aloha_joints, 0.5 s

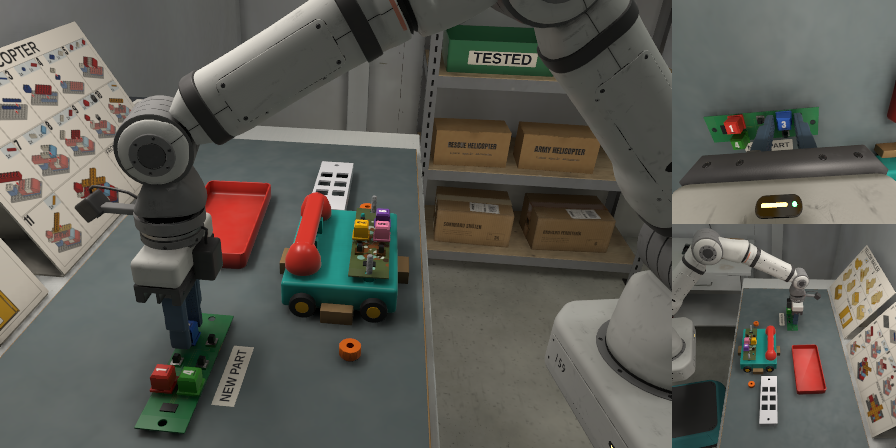R joints 0 36 86 0 59 12, 659 -3 43, 0 0 -100, -21 -98 0, 28. Torso joints 391. Camera 547 511 464, -9 -86 -49, -100 10 2
[0.007, 0.620, 1.493, 0.005, 1.031, 0.204, 0.26, 0.391]

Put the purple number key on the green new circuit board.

[0.010, 0.580, 1.465, 0.005, 1.098, 0.201, 0.24, 0.391]
